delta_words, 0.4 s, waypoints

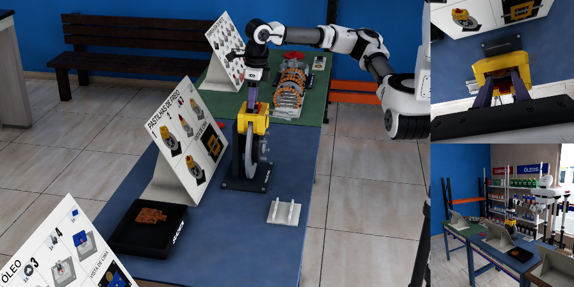R 103 671 1547, -7 100 0, 24 2 97, 36. Base. Camera 943, -1 47 88, 100 2 0

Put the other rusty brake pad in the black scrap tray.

R left 12 down 7 away 3 tipnear 1 tipright 4 close 5 B500500500
